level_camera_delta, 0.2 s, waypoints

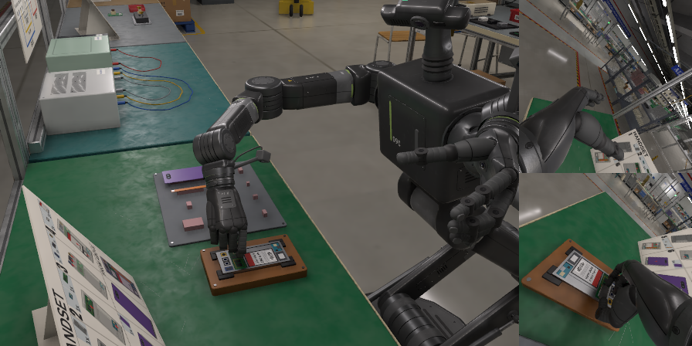R -52 634 816, 0 100 -1, 28 0 -96, 12, tips 17 27 107, 17 66 108, 6 43 68, -10 41 61, -22 40 55. L 199 285 488, -96 15 -24, -26 -11 96, 96, tips 15 12 123, 21 -106 124, 4 -106 125, -13 -107 122, -28 -104 102. Base. Camera 665, 0 48 88, 100 0 0

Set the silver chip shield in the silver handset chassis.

R505504474499500501496t500502499i500496498m500500500r500500500l500500500 L500500500500500500500 B500500500
